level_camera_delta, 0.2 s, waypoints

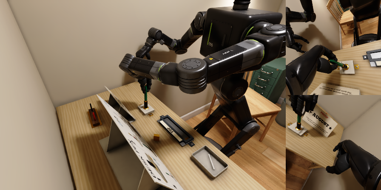R -10 461 1011, 0 100 0, -86 0 -52, 42, tips 15 8 124, 15 85 126, 6 44 74, -10 40 66, -22 39 60. L 1 488 751, 0 100 0, -58 0 -81, 6, tips 14 -36 125, 24 -56 125, 7 -58 125, -10 -42 56, -22 -41 51. Base. Camera 633, -2 57 82, 100 3 0

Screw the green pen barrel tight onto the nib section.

R500500500500500500501t500500500i500500500m500500500r500500500l500500499 L500500500499562500494t500485495i499506498m499510495r500500500l501501500 B500500500
